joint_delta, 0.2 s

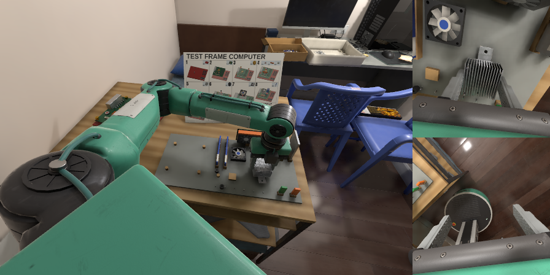R joints 113 56 -91 124 -69 98 -111, 442 -237 283, 0 0 -100, 0 -100 0, 110. L joints 71 37 -80 113 75 -94 110, 506 128 52, 0 0 -100, 59 -81 0, 57. Torso joints 603. Base. Head 40 47. Camera 117 50 574, 52 44 -73, 64 -77 0

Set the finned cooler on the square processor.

R500500500501500500501500 L516552512529528493468490
